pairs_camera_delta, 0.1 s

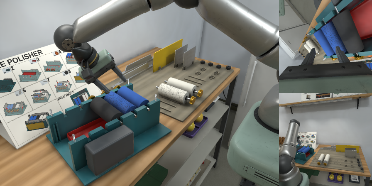R -86 -31 807, 52 55 65, -81 55 18, 62. Base. Camera 1408, 0 -86 -52

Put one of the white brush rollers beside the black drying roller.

position x=+21 y=-10 z=+14 rotation rx=+2.0 ry=+6.7 rz=+6.4 grip=+4 | base forward=+0 left=+0 turn_left=+0.0
